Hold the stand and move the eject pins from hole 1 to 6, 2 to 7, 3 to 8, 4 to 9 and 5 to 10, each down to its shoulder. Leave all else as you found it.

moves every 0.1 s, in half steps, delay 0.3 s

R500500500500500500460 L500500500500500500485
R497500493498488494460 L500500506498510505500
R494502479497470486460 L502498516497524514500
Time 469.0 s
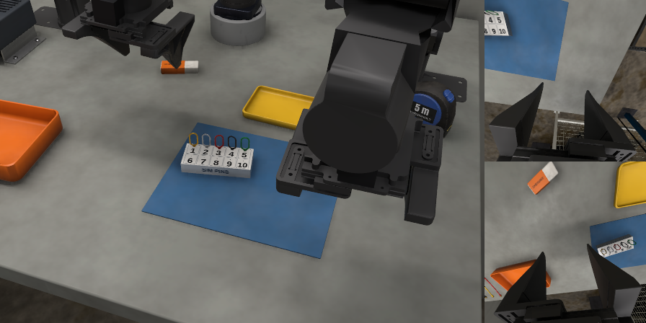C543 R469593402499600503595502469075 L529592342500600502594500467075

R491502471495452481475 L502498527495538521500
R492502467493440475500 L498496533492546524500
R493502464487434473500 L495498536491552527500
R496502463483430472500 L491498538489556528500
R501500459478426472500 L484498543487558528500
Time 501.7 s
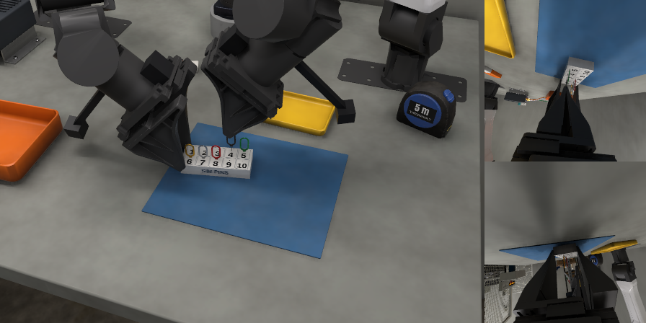C543 R481613373575566495506500600039 L493602377430571507487497401001

L498498477
L498504479
L498506484498500501500
L499508492500500500500
L499508496
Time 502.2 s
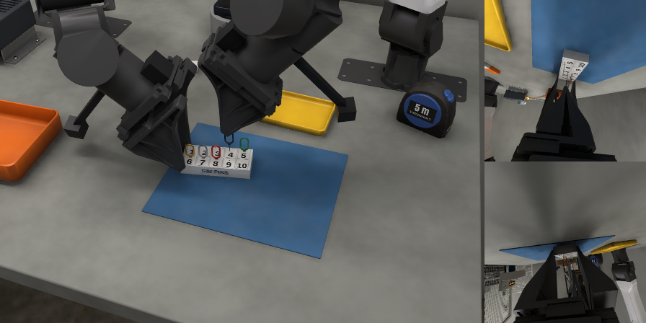C543 R481613373575566495506500600039 L493601373430571507487497401001

L502510499
L500510500500500500500
L502510499
L504508499501500497500
hold
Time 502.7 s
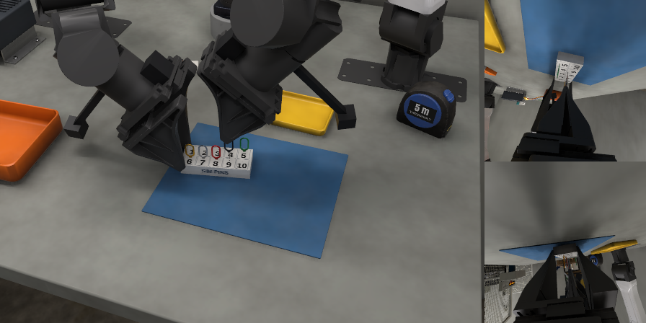C543 R481613373575566495506500600039 L493603372430571507487497401001

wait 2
L504508499
L506508498500498496500
L505508496
L509506495
L507506495
L507508495
L504510500501500497500
L503510507501500497500
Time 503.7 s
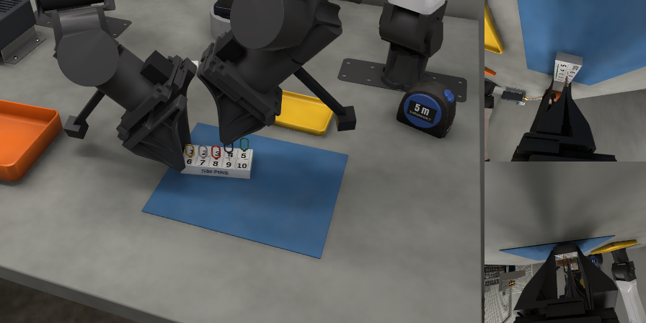C543 R481613373575566495506500600039 L493603372430571507487497401001

hold
L504508505
hold
hold
L503506503
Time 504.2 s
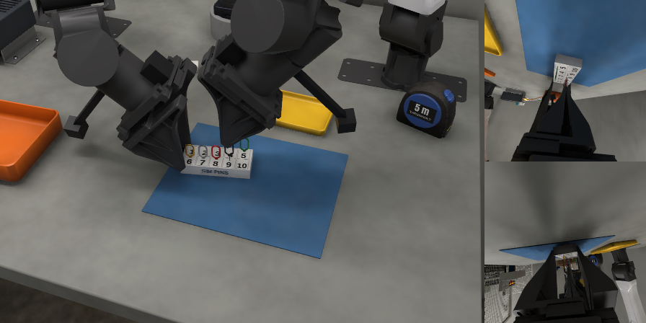C543 R481613373575566495506500600039 L493604372430571507487497401001

L501508502500500500500
L501512502
L502518506
L502518506501502497500
L502516506
L504514505502500495500
L504512505
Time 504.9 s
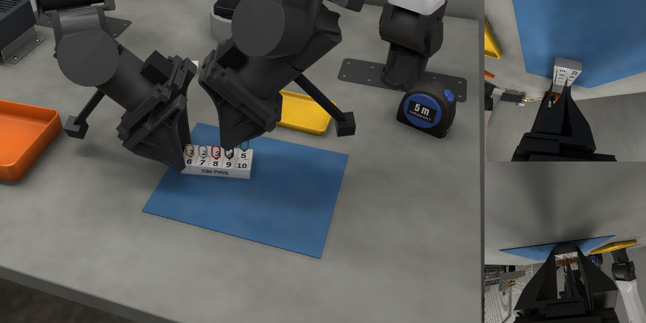C543 R481613373575566495506500600039 L493605372430571507487496401001

hold
hold
L500500500500500500500
hold
hold
hold
L501502502500500500513
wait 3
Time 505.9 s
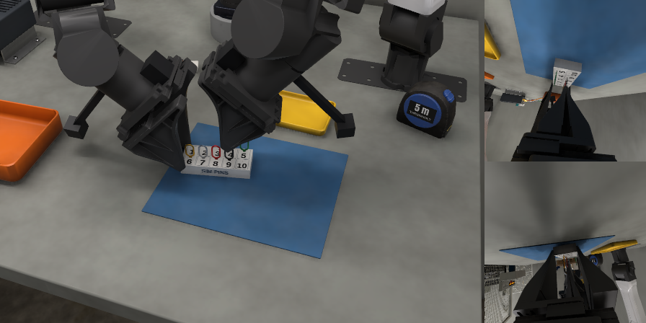C543 R481613373575566495506500600039 L493605372430571506487496401011

L501496502501500497500
L499488503
L498478501499500496500
L498474501496500495500
L504476505497500493500
L512482510497500493500
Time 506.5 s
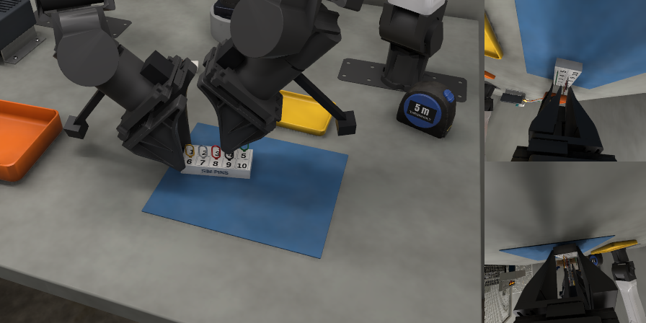C543 R481613373575566495506500600039 L493604372431572507487497401013

L519490516498500490500
L522500517498500490500
L521510515498500490500
L515522511499500492500
L509526507
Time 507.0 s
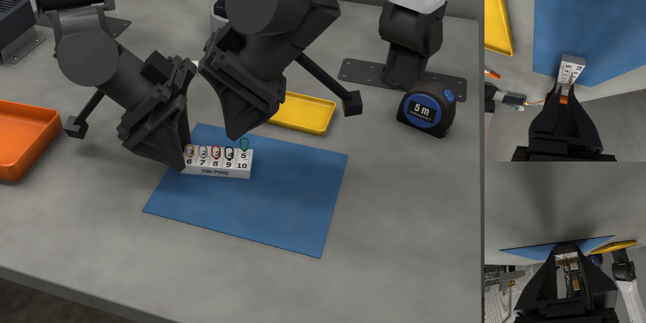C543 R481613373575566495506500600039 L496601375437577506486497401013

L506522504
L503518501
L501514502
hold
L501504502
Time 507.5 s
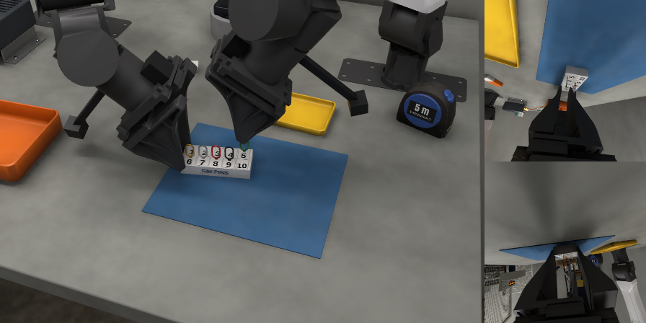C543 R481613373575566495506500600039 L498605376439579506487497401013

L500502500499500498494
L500502500
hold
hold
hold
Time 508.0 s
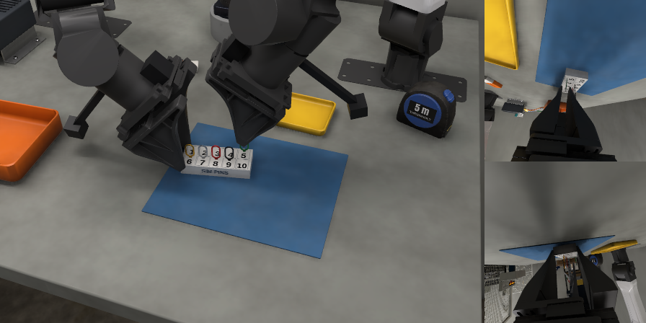C543 R481613373575566495506500600039 L498606376439579505487497401005

hold
L500500500500500500497
hold
hold
hold
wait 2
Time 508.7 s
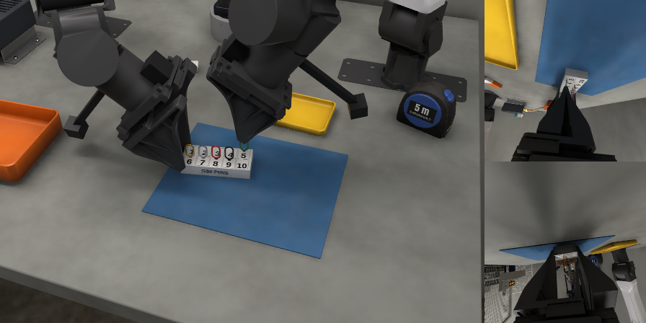C543 R481613373575566495506500600039 L498606376439579505487497401000

L500492500
L499482498499500503500
L500474500
L499470498
L498476494502500499500
L498486488
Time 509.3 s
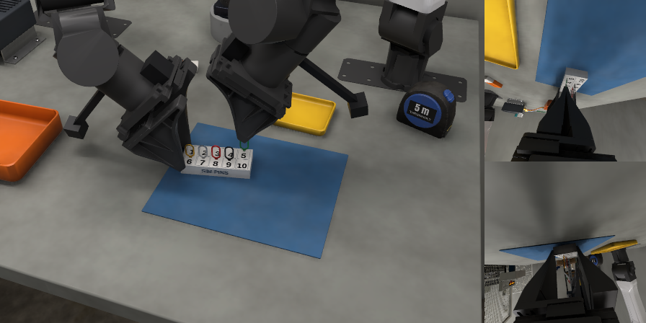C543 R481613373575566495506500600039 L498605376439579505487497401000

L497494482
L498500477
L497502480
L495504487
L498508494
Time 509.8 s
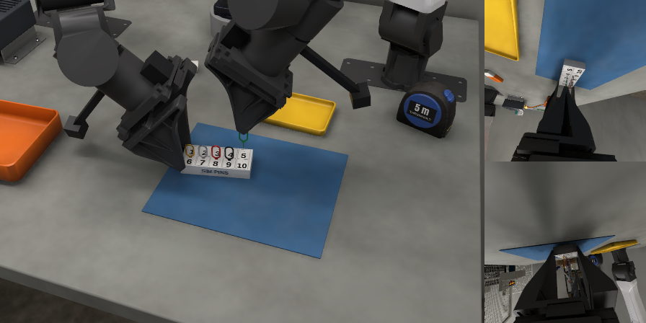C543 R481613373575566495506500600039 L498601373439579505487497401000

L499512498
L502512499
L502510499502502499500
L503510501
hold
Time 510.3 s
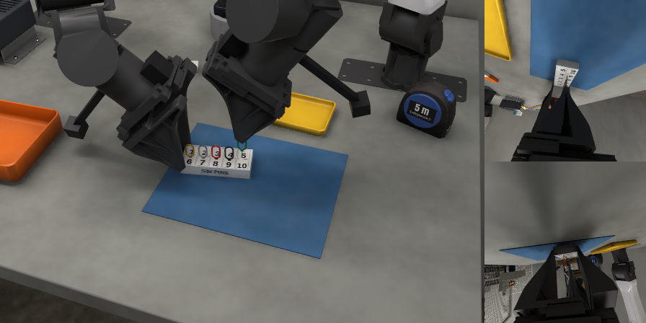C543 R481613373575566495506500600039 L497602371439579505487497401000

L503506501502500499500
hold
hold
L502504499499500498500
L500504496
L503502492
L502502493
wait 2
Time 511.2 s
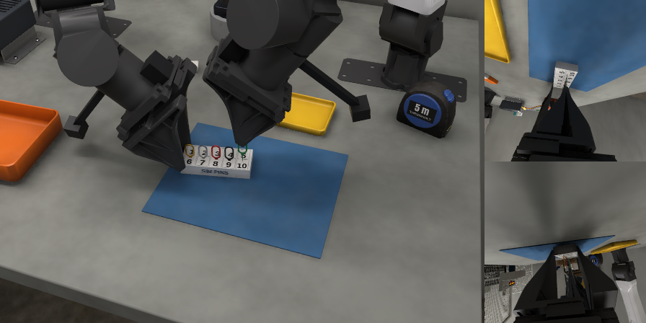C543 R481613373575566495506500600039 L498603371439579506487497401000

L501502502499500498500
L501502508
L505502507
L505502507502500499500
L504502505
hold
